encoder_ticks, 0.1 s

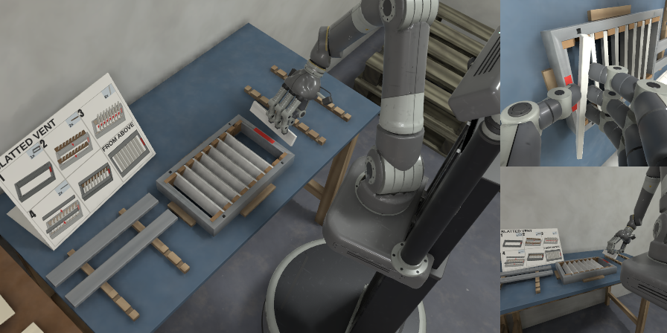R joints 55 23 10 125 17 67 -153, 411 -148 126, 19 58 -79, 39 70 60, 3, tips 0 -14 175, 30 12 177, 0 12 178, -30 12 178. Torso joints 730. Camera 76 880 1392, 22 -54 -81, -89 -46 6
2669,2312,2157,3468,2245,2808,307,3,0,-14,175,30,12,177,0,12,178,-30,12,178,730

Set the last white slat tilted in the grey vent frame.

2670,2364,2191,3428,2218,2845,227,0,0,13,160,30,-2,171,0,-5,171,-30,-2,171,730
